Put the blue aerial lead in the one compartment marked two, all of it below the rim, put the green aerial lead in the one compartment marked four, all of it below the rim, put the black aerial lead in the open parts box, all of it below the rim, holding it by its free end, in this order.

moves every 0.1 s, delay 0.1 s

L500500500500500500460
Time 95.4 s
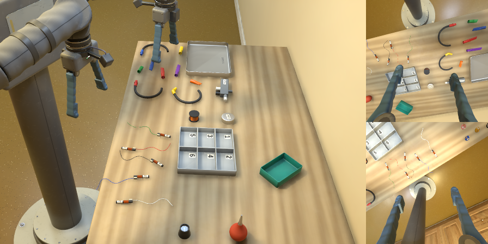C540 R439665466500600500458500409124e386617404 L490669545500600500542500591124e489623626

R497495498 L497503496499499499460
R491488496500501500500 L492507489498497498460
R483477492500502500500 L485513479496494497500
R475466488 L478519469494492496460
R468455484500503500500 L472525459492489495460
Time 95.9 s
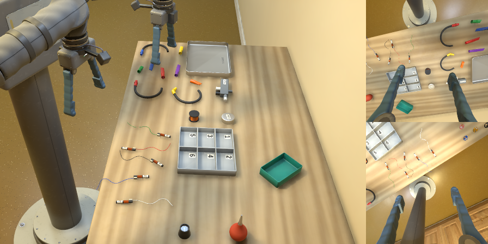C540 R437662465500600500458500409124e384615403 L488671542502600498539501592103e490624625

R462447481500503500500 L467530452491487494460
R458442479500504500500 L463533447489486493460
R456439478500504501500 L461535444488486493460
R458443480500504501500 L460536443488486494500e511534441
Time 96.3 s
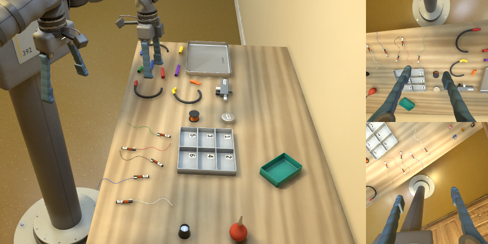C540 R426647460501600500455501411124e372606400 L479680528509599491527506596084e494630614

R464450483500504501500e456469503 L460536443488487495460e507535437
R471461487e463473505 L461536443488487495468e503536434
R479472490e469475506 L461536444487487495500e499527433
R486482494500501501500e479482506 L461537444487488496500e496514432
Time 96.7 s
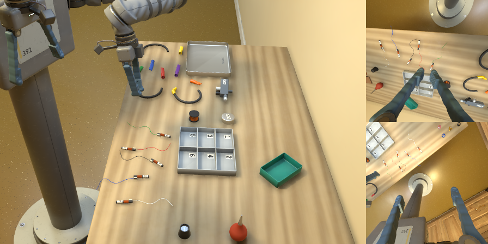C540 R414630454501600500451501413124e358597401 L467691511518597481513517598012e498640594

L461537444487488496500e493502430
L461537444488489497500e489494427
R500499499 L461538444488489497500e483490424
L462539445489490497500e477489423
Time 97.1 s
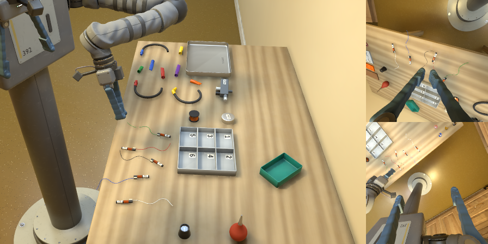C540 R410626452500600500450500413124e352593402 L454703493525593472501529596012e496643571

L463539445489491497500e471489423
R500500500 L464540446490491498500e465492425
L464541446490492498500e460495428
L467540451491493499500e459498437
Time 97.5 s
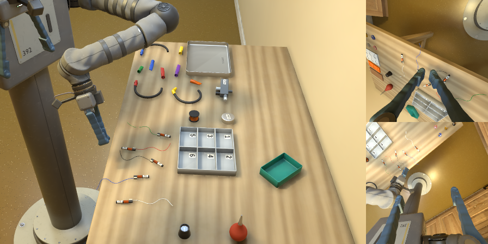C540 R411625452500600500450500413124e352593402 L442715475532588465492540591012e487640546

L472536458493495499500e461501448
L480530469495497499500e469503463
L487523479496498499500e478504476
L494516488e487503487
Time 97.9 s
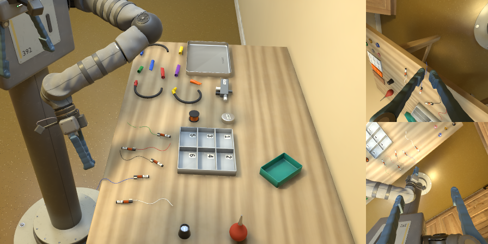C540 R411625452500600500450500413124e352593402 L432727462535585460487547587012e475640528

hold
hold
hold
hold
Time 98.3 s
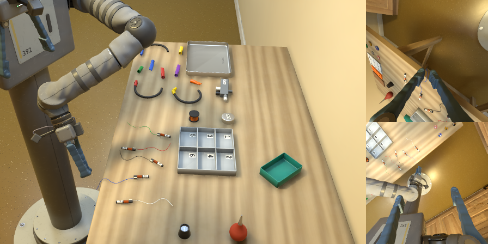C540 R411625452500600500450500413124e352593402 L430731459536583458486549586012e471641524

hold
L501502499
L504510495
L509520490e498511499
L512527487e497514499
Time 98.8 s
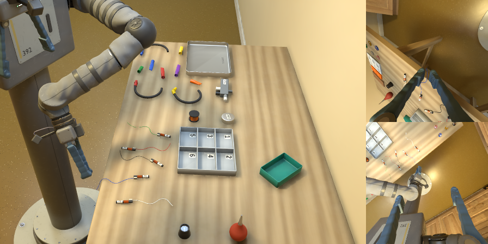C540 R410625452500600500450500413124e352593402 L431732458536583458486549586012e472641525

L512528487e496514499
L511524489
L508519491
L506513494
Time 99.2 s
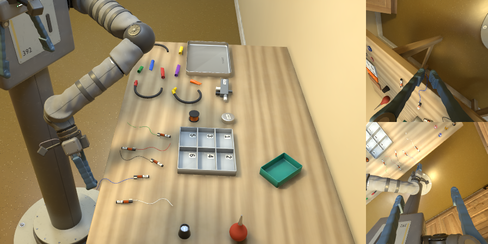C540 R411625452500600500450500413124e352593402 L435741454536583459486549586012e470646524

L504508495
hold
L501502499
L500501500
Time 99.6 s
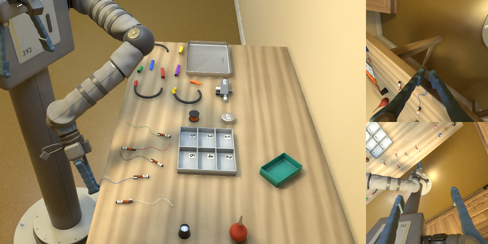C540 R411625452500600500450500413124e352593402 L436743452536583459486549586012e470648524

hold
hold
L500500500500500500488
hold
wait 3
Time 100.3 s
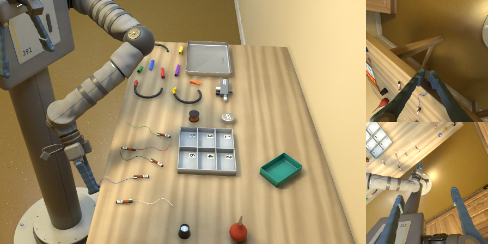C540 R411625452500600500450500413124e352593402 L436744452536583458486549586001e470648524

hold
hold
hold
L499491500
L497476500
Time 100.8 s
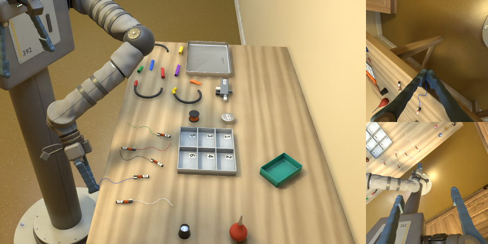C540 R411625452500600500450500413124e352593402 L436744452536583458486549586000e470648524

L504457502504500503500
L519442507510500508500
L537435512515500513500
L550434516518500516500
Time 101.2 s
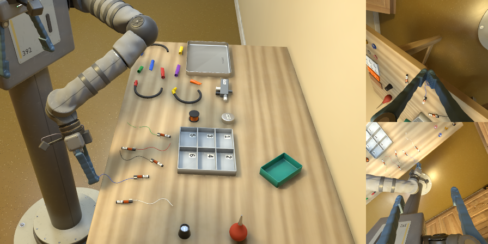C540 R410625452500600500450500413124e352593402 L439731453533587463484544589000e473640526

L557435517520500518500
L560437517520500518500e525463540
L557440515520500519500
L550444513520500519500
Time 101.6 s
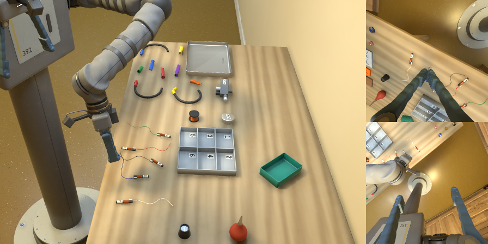C540 R410625452500600500450500413124e352593402 L456711459517597482478521595000e483626539

L542450509517500516500
L534458506511500511500
L529468504
L526478503
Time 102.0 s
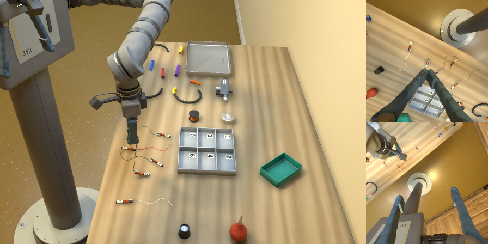C540 R411625452500600500450500413124e352593402 L470696462500600499477501597000e485618543

L522486502
L516491501
L509494500
L504496500
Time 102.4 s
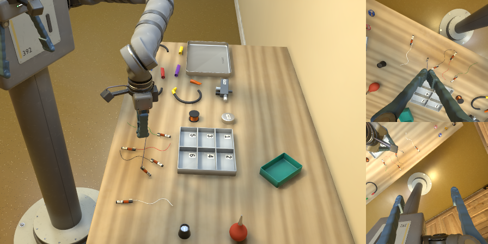C540 R411625452500600500450500413124e352593402 L476691462499600500476500597000e485614545

L502496500
L501496500
L500492500
L500485500
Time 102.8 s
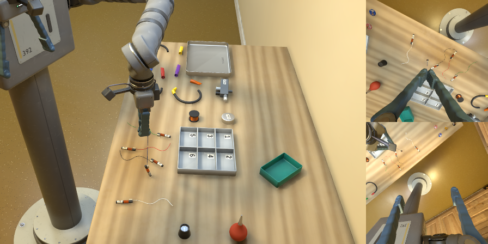C540 R411625452500600500450500413124e352593402 L477690462500600500477500597000e485613545

L500477500
L500470500
L500473500
L500482500
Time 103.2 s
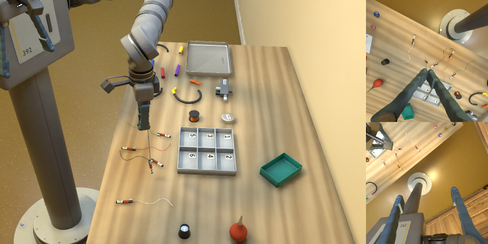C540 R411625452500600500450500413124e352593402 L477683462500600500476500597000e484610545

hold
hold
hold
hold
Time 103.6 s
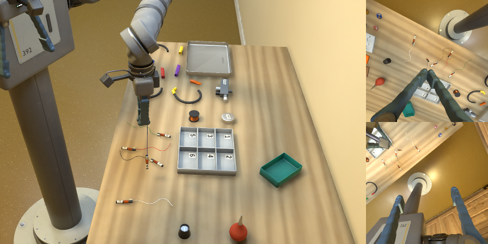C540 R411625452500600500450500413124e352593402 L477679462500600500476500597000e483607546

hold
hold
hold
hold
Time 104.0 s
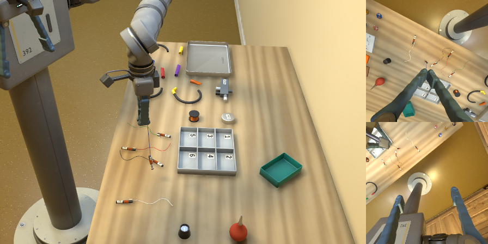C540 R411625452500600500450500413124e352593402 L477679462500600500476500597000e483607545

hold
hold
hold
hold
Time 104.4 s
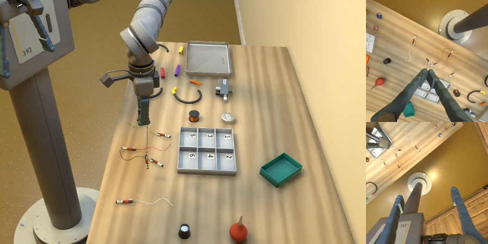C540 R411625452500600500450500413124e352593402 L477679462500600500476500597000e483607545

hold
hold
hold
hold
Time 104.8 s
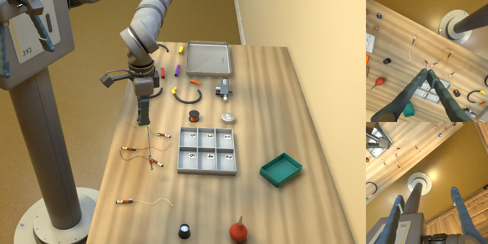C540 R411625452500600500450500413124e352593402 L477679462500600500476500597000e483607545

hold
hold
hold
hold
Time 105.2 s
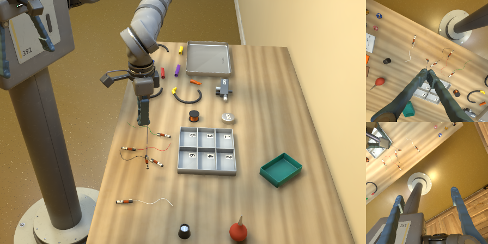C540 R411625452500600500450500413124e352593402 L477679462500600500476500597000e483607545

hold
hold
hold
hold
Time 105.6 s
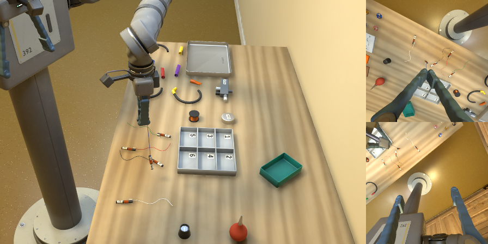C540 R411625452500600500450500413124e352593402 L477679462500600500476500597000e483607545

hold
hold
hold
hold
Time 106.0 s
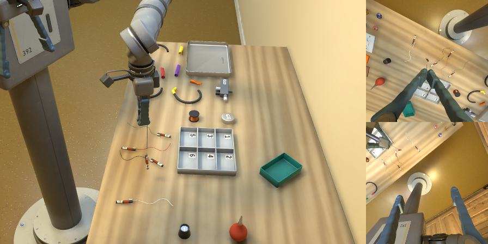C540 R411625452500600500450500413124e352593402 L477679462500600500476500597000e483607545

hold
hold
hold
hold
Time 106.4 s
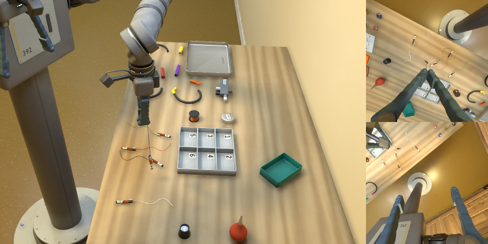C540 R411625452500600500450500413124e352593402 L477679462500600500476500597000e483607545

hold
hold
hold
hold
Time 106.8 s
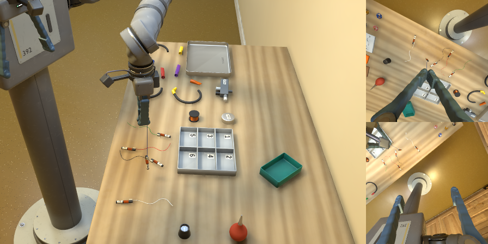C540 R411625452500600500450500413124e352593402 L477679462500600500476500597000e483607545

hold
hold
hold
hold
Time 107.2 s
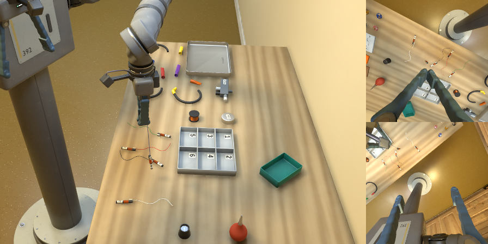C540 R411625452500600500450500413124e352593402 L477679462500600500476500597000e483607545

hold
hold
hold
hold
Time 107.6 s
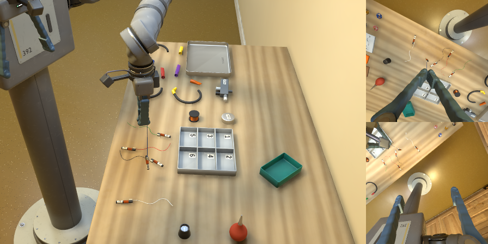C540 R411625452500600500450500413124e352593402 L477679462500600500476500597000e483607545

hold
hold
hold
hold
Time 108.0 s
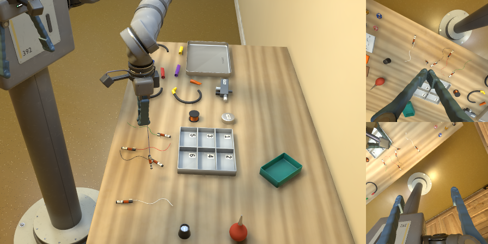C540 R411625452500600500450500413124e352593402 L477679462500600500476500597000e483607545

hold
hold
hold
hold
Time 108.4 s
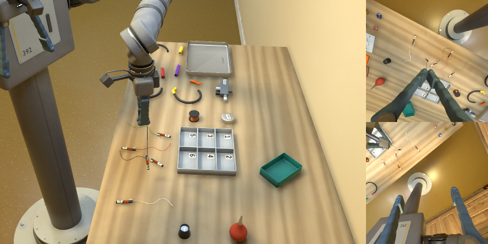C540 R411625452500600500450500413124e352593402 L477679462500600500476500597000e483607545

hold
hold
hold
hold
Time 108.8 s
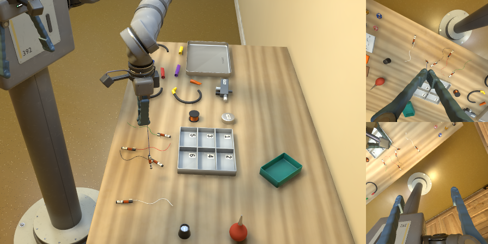C540 R411625452500600500450500413124e352593402 L477679462500600500476500597000e483607545

hold
hold
hold
hold
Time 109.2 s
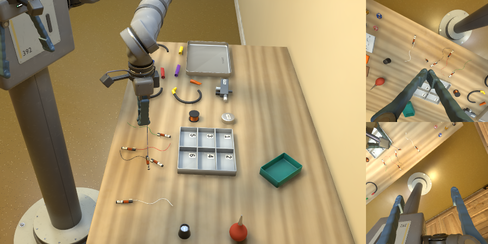C540 R411625452500600500450500413124e352593402 L477679462500600500476500597000e483607545

hold
hold
hold
hold
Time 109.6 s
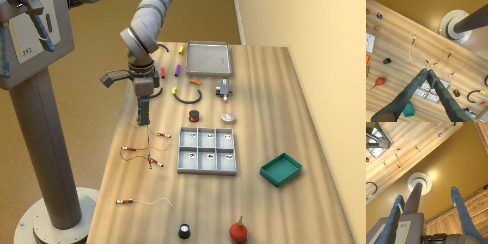C540 R411625452500600500450500413124e352593402 L477679462500600500476500597000e483607545

hold
hold
hold
hold
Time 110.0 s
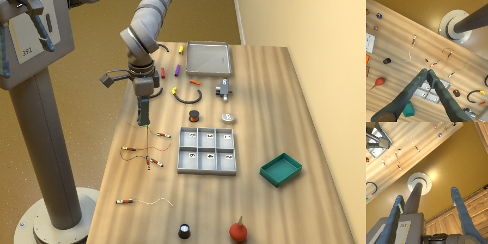C540 R411625452500600500450500413124e352593402 L477679462500600500476500597000e483607545

hold
hold
hold
hold
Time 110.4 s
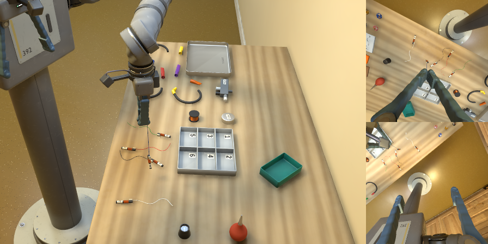C540 R411625452500600500450500413124e352593402 L477679462500600500476500597000e483607545

hold
hold
hold
hold
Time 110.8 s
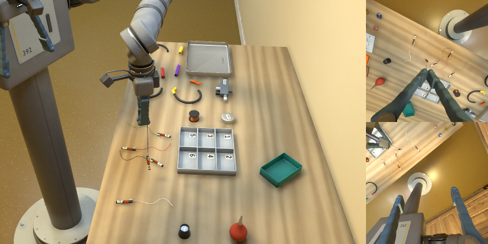C540 R411625452500600500450500413124e352593402 L477679462500600500476500597000e483607545

hold
hold
hold
hold
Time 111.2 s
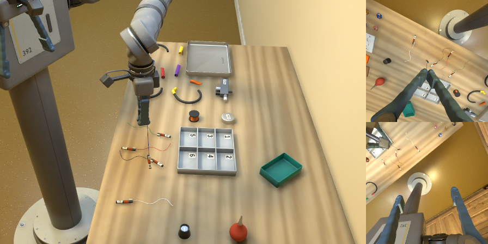C540 R411625452500600500450500413124e352593402 L477679462500600500476500597000e483607545

hold
hold
hold
hold
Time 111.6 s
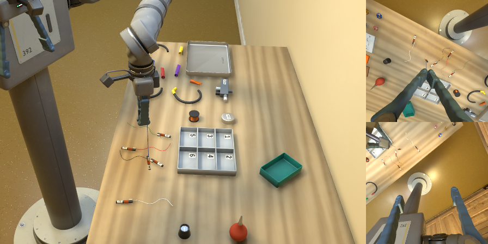C540 R411625452500600500450500413124e352593402 L477679462500600500476500597000e483607545

hold
hold
hold
hold
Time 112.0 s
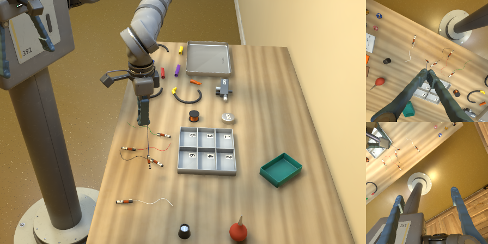C540 R411625452500600500450500413124e352593402 L477679462500600500476500597000e483607545

hold
hold
hold
hold
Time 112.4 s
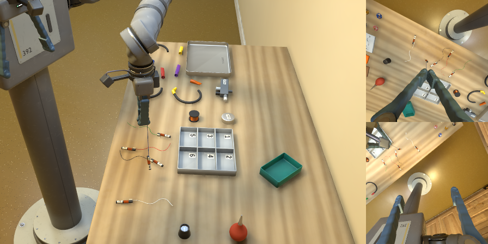C540 R411625452500600500450500413124e352593402 L477679462500600500476500597000e483607545

hold
hold
hold
hold
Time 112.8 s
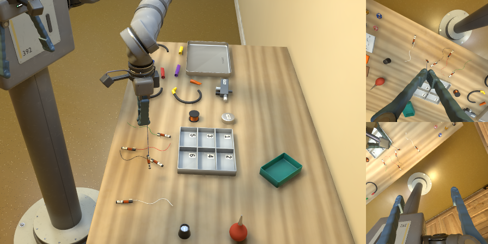C540 R411625452500600500450500413124e352593402 L477679462500600500476500597000e483607545

hold
hold
hold
hold
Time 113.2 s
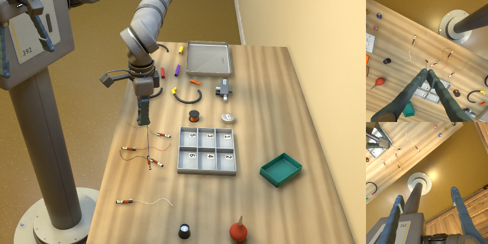C540 R411625452500600500450500413124e352593402 L477679462500600500476500597000e483607545

hold
hold
hold
hold
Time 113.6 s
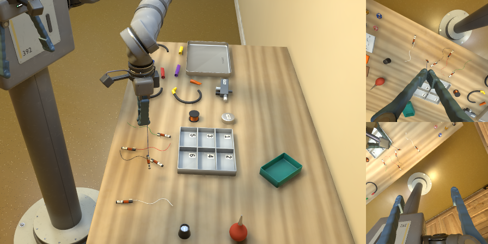C540 R411625452500600500450500413124e352593402 L477679462500600500476500597000e483607545

hold
hold
hold
hold
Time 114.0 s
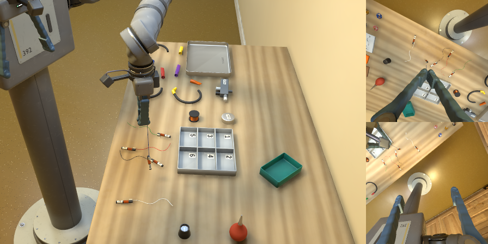C540 R411625452500600500450500413124e352593402 L477679462500600500476500597000e483607545

hold
hold
hold
hold
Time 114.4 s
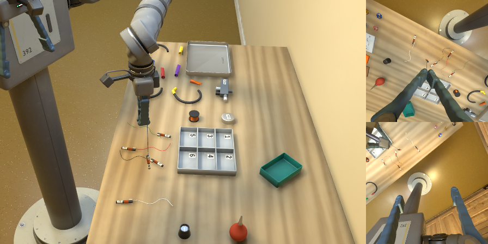C540 R411625452500600500450500413124e352593402 L477679462500600500476500597000e483607545

hold
hold
hold
hold
